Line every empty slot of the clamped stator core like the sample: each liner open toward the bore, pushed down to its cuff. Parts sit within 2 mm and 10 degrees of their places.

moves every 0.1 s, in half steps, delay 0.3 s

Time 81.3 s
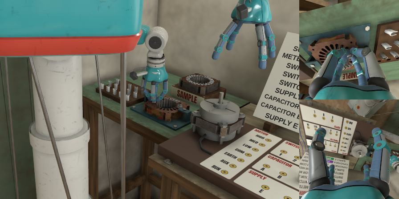C523 R558554444500600500472500596126t500427623i572500623m500572623r428500623e561489373 L511620529503600509401501517010t500513622i506500622m500489623r489500624e440548531

L498476504489508502500t500497501i499500502m500502501r505500500
L497488503491484502500i499500502
L497494500496454501500t500496501m500504501r505500500
L496498498499428501500t500495500i496500500m500505500r506500499
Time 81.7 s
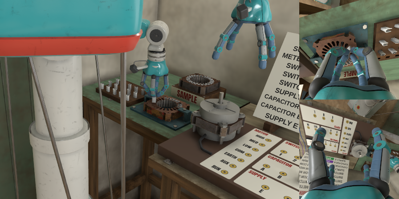C523 R558554444500600500472500596126t500427623i572500623m500572623r428500623e561489373 L511615530502600503402501521014t500514622i509500621m500487622r487500623e439546533

L499500501500416500500t500494500i495500500m500505500r506500500
L499504499500422500500t500494500m500506500
L499504499500438500500t500494499m500507499
L499504499500466500500t500494497i493500497m500507496r507500496
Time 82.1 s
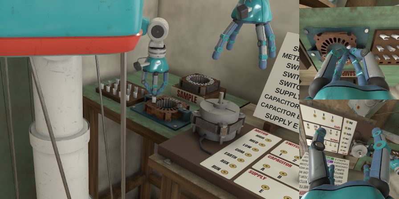C523 R558554444500600500472500596126t500427623i572500623m500572623r428500623e561489373 L511613530501600499400500492007t500510624i508500623m500490624r492500623e439547531

L497504500t500493496i491500496m500509495r510500495
L497508500t500493496m500509495
L496512498500500500500
L496514498
